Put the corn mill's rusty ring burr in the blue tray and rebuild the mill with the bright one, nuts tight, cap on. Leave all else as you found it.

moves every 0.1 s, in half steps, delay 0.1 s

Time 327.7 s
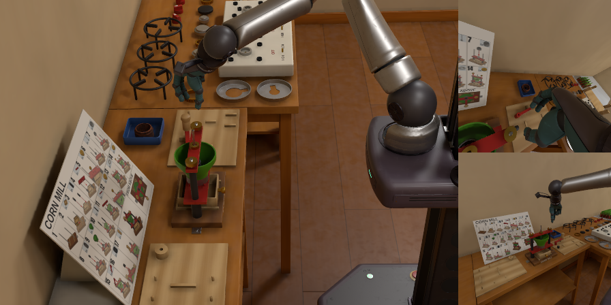C539 R462754624500600499431500572039t515520625i524574625m507574625r490541564l478539559e559689652

R475524589500446502500e536560569
R477540581502446502500r500499501e530568567
R480556573502446502500e524576563
R482580561502446502500e516588561
R488602548500446502500e512596558
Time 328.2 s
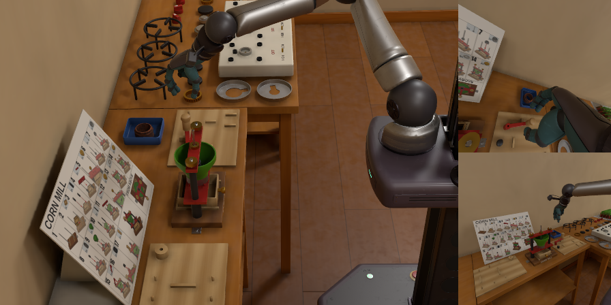C539 R457760640500600499410500543039t515520625i524574625m507574625r490540566l478539559e565700665

R491624532500448502500e508602552
R495636518500452502500e499604542
R498636508500458502500e497598534
R502626502500466500500e495590526
R502602498500474502500
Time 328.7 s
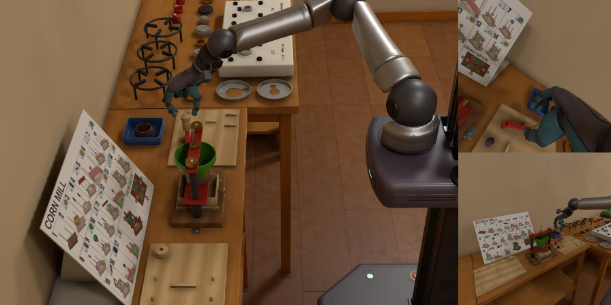C539 R455786647500600499400500508039t515520625i524574625m507574625r490540566l478539559e566723676

R502576496500480500500
R502546496
hold
hold
hold
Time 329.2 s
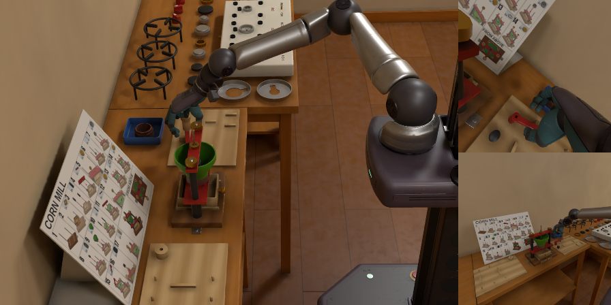C539 R455798647500600499400500497039t515520625i524574625m507574625r490540566l478539559e566729677

hold
R502510498502494502500
R502524496502488502500
R502540496500486500500
R502546496500490500500e496538504
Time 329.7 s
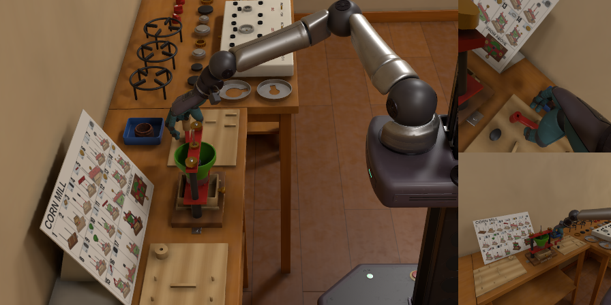C539 R455800647500600500400499493039t515520625i524574625m507574625r490540566l478539559e566730677

R502544498500494500500
R504538498
R502524498
R502512498
hold
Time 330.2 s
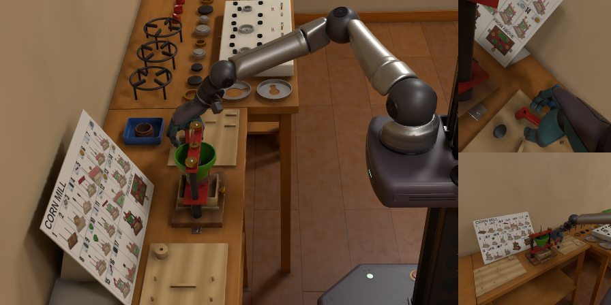C539 R455808647500600499401500490039t515520625i524574625m507574625r490540566l478539559e565736678

hold
hold
Rt501516500i497491501m497489501
Rt502519500i498491501m497490502
Ri498491501m498489501
Ri499491500m500489499
